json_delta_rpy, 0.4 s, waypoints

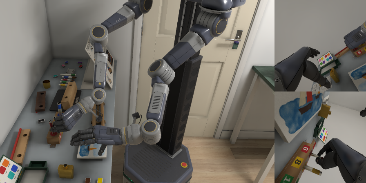R 702 -97 78, 64 -64 -41, 71 71 0, 0, tips 16 36 124, 16 56 126, 6 45 62, -10 43 55, -22 41 51. L 691 148 151, 48 -43 -76, -57 51 -65, 96, tips 15 12 123, 21 -106 124, 4 -106 125, -13 -107 122, -28 -104 102. Base. Camera 1025 670 788, -62 -56 -54, -70 71 7

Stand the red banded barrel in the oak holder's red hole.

{"right": {"position": {"x": -2.1, "y": 2.7, "z": -18.1}, "rotation": {"roll": 3.1, "pitch": 3.4, "yaw": 0.1}, "thumb": {"thumb_x": 2.8, "thumb_y": 11.8, "thumb_z": -4.0}, "index": {"index_x": 1.2, "index_y": -10.3, "index_z": -3.2}, "middle": {"middle_x": 0.0, "middle_y": 0.0, "middle_z": -0.1}, "ring": {"ring_x": -0.2, "ring_y": 0.3, "ring_z": -0.2}, "little": {"little_x": 0.5, "little_y": 0.0, "little_z": 0.0}}, "left": {"position": {"x": 0.1, "y": 0.0, "z": 0.0}, "rotation": {"roll": 0.1, "pitch": 0.0, "yaw": 0.0}, "index": {"index_x": 0.0, "index_y": 0.1, "index_z": 0.0}, "middle": {"middle_x": 0.0, "middle_y": 0.1, "middle_z": 0.0}}, "base": {"forward": 0.1, "left": 0.2, "turn_left": 0.0}}
